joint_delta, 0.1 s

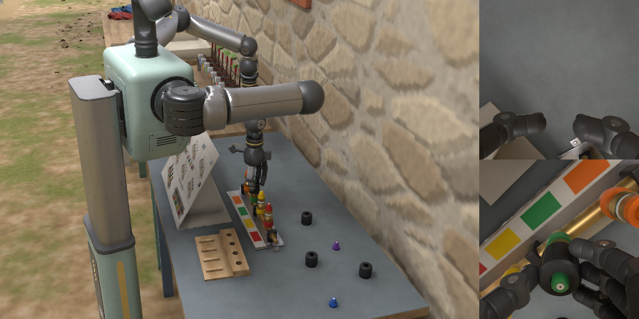R joints 89 8 -109 106 -73 -6 144, 406 11 116, 0 -2 -100, 73 68 -1, 31, tips 0 -24 145, 23 17 146, 0 24 147, -23 18 146. L joints 112 47 -129 93 -66 13 -96, 559 346 199, 1 0 -100, 63 -77 1, 20, tips 0 20 129, 23 -102 129, 0 -18 130, -23 -102 129. Torso joints 855. Base. Camera -346 -1374 1006, 40 80 -45, 89 -45 0

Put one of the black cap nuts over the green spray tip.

R481506515497488486647499t500499500i500499500m500501500r500500500 L496500499499504498500501t500500500i500500500m500500500r500500500 T503 B500500500
